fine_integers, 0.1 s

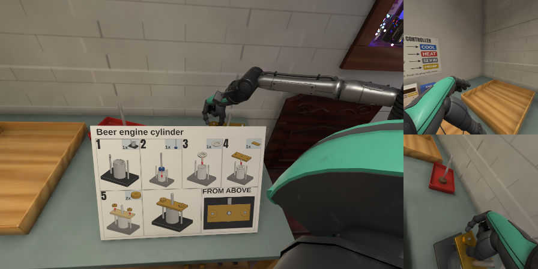R 473 -466 141, -2 0 -100, 100 -1 -2, 16, tips 4 25 125, 26 67 126, 6 44 73, -10 41 65, -22 40 59. L 485 249 204, 61 -41 -67, -78 -48 -41, 96, tips 15 12 123, 21 -106 124, 4 -106 125, -13 -107 122, -28 -104 102. Base. Head -41 37. Camera 107 -57 555, 54 -53 -66, -65 -75 6
47302,-46590,14050,-22237,-22047,252,1581,428,2463,12508,2603,6706,12563,623,4381,7274,-977,4086,6503,-2173,3997,5866,48498,24897,20383,23827,-16038,12698,9600,1503,1196,12309,2112,-10564,12424,397,-10618,12530,-1256,-10691,12154,-2814,-10438,10222,0,0,0,-7172,6443

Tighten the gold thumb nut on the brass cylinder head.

47300,-46594,14052,-22239,-22045,252,382,-73,3363,12408,3103,5906,12463,621,4376,7278,-980,4089,6424,-2155,3998,5876,48488,24900,20389,23826,-16037,12700,9600,1501,1194,12310,2112,-10562,12425,397,-10616,12531,-1257,-10692,12153,-2814,-10437,10222,-5,5,-2,-7172,6443
